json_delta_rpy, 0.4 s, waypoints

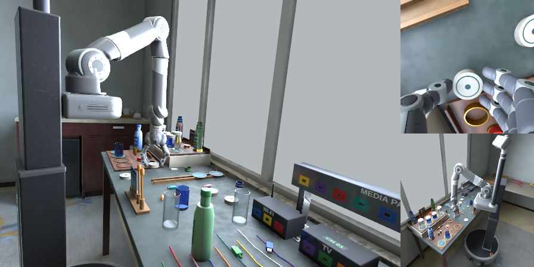R 427 114 57, -2 2 -100, -81 58 3, 53, tips 0 -38 176, 30 36 178, 0 38 178, -30 36 178. Base. Camera -201 -937 421, 66 73 -15, 75 -66 8

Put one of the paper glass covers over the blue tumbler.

{"arm": {"position": {"x": -25.8, "y": 147.8, "z": 65.6}, "rotation": {"roll": -0.4, "pitch": 0.2, "yaw": -10.5}, "grip": 0.26, "thumb": {"thumb_x": 0.0, "thumb_y": 2.8, "thumb_z": -0.6}, "index": {"index_x": 0.0, "index_y": 0.4, "index_z": -0.3}, "middle": {"middle_x": 0.0, "middle_y": -3.3, "middle_z": -0.4}, "ring": {"ring_x": 0.0, "ring_y": 0.5, "ring_z": -0.3}}}
